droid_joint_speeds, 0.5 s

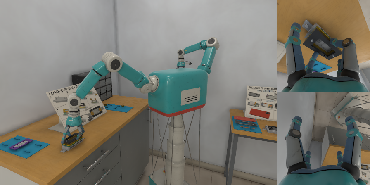R joints 0 146 12 119 -35 71 116, 318 -344 263, 0 0 -100, 0 100 0, 126, tips 0 -73 123, 72 0 123, 0 72 123, -72 0 123. L joints 30 132 -107 90 -21 35 136, 32 773 51, 5 12 -99, -84 -53 -11, 46, tips 0 29 122, 76 0 122, 0 -31 123, -76 0 122. Torso joints 468. Base. Camera -908 914 536, 82 -51 -26, -53 -85 -2

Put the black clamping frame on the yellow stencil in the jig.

[0.00, 0.00, 0.00, 0.00, 0.00, 0.00, 0.00, 0.00, 0.000, 0.000, 0.000, 0.000, 0.000, 0.000, 0.000, 0.000, 0.000, 0.000, 0.000, 0.000, 0.01, -0.04, -0.03, 0.00, 0.02, -0.04, -0.02, 0.75, 0.000, 0.000, 0.000, 0.000, 0.000, 0.000, 0.000, 0.000, 0.000, 0.000, 0.000, 0.000, 0.000, 0.000, 0.000, 0.000]
